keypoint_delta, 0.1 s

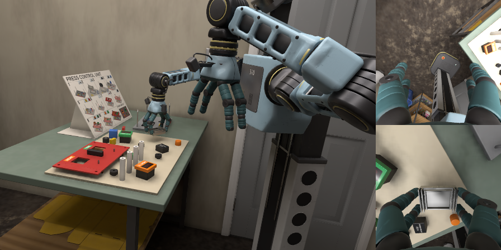R -109 373 1166, 0 100 0, 71 0 70, 65, tips 19 -40 131, 19 40 131, -19 40 131, -19 -41 131. L 76 146 593, 0 100 0, -59 0 81, 112, tips 19 66 131, 19 -66 131, -19 -66 131, -19 66 131. Base. Camera 1237, 3 28 96, 100 -9 0

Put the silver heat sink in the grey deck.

R496480512513499508488499490t500509500i500483498m500485499r500515499 L500500500 B500500500
